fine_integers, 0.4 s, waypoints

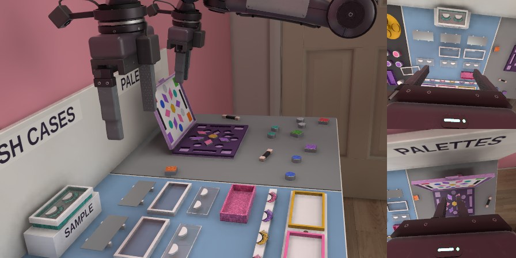R 534 -207 168, 17 0 -99, -1 -100 0, 24. L 469 202 208, 0 0 -100, 0 -100 0, 110. Base. Camera 212 715 391, 29 -89 -35, -96 -29 -7
53361,-20676,16783,31293,-107,2600,2388,46890,20186,20848,31399,8,-28,11000,0,0,0

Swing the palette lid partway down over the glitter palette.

59216,-21246,19134,31036,-15,4812,2388,46977,20171,20802,31390,4,-41,11000,-4,-10,3
